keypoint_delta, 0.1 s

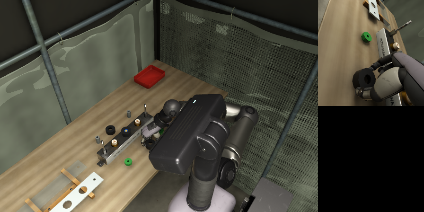R -45 952 729, 0 100 0, -97 0 -26, 24, tips 12 13 104, 13 63 105, 6 38 52, -9 36 47. Base. Camera 977, -1 71 71, 100 1 0

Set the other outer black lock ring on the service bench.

R500507500486501494515501503t502522495i502480495m500500500r500500500 B500500500
